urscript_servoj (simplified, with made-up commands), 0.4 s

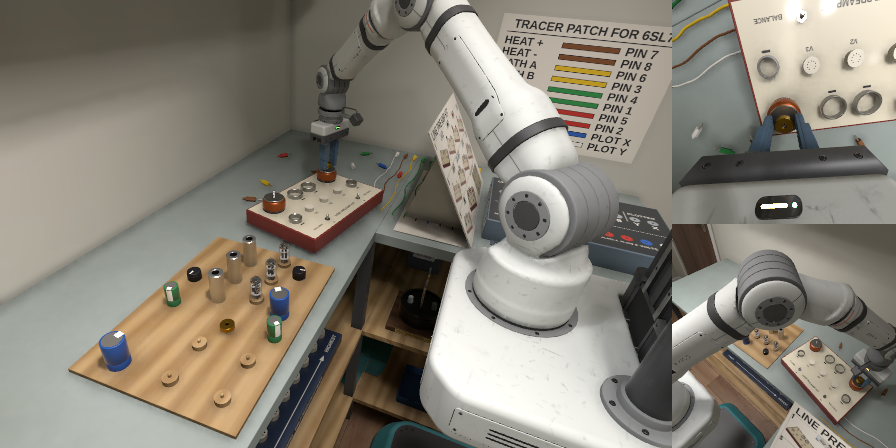R joints 40 50 78 0 52 155, 557 -414 97, 0 0 -100, 26 96 0, 31. Torso joints 521. Base. Camera 174 556 537, 29 -80 -52, -93 -37 6
servoj([0.6958, 0.8774, 1.3554, 0.0037, 0.9102, 2.7111])
rq_move(183)
set_torso([0.521])
set_base([0.000, 0.000, 0.0000])

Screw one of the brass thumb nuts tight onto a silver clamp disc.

servoj([0.6951, 0.8794, 1.3527, 0.0019, 0.9122, 2.2009])
set_base([0.000, 0.000, -0.0001])
